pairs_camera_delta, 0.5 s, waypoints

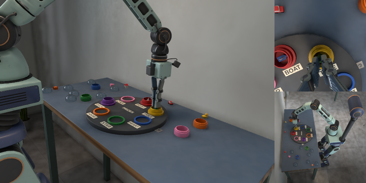R 82 47 927, -3 94 34, 53 30 -79, 8. Base. Camera 412, 4 -94 -33

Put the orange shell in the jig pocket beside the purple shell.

position x=+2 y=-12 z=-7 rotation rx=-0.1 ry=+0.0 rz=+0.1 grip=+15 | base forward=+0 left=+0 turn_left=+0.0
